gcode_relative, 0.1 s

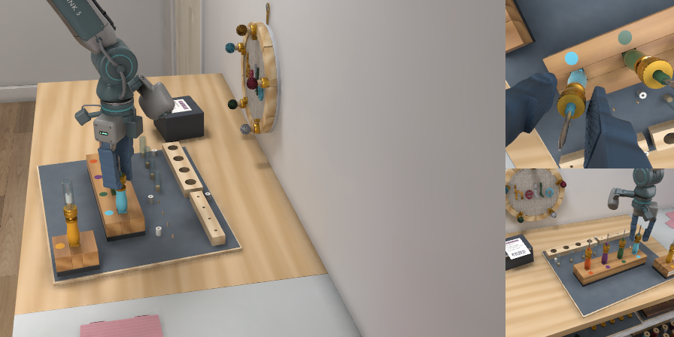R 500 150 134, 0 -1 -100, 40 92 0, 33. Base. Camera 625 -1000 822, 11 86 -51, 99 -10 4

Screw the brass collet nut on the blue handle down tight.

G91 G1 X-3.0 Y0.6 Z-0.4 A-0.1 B-0.1 C11.9 S32.9
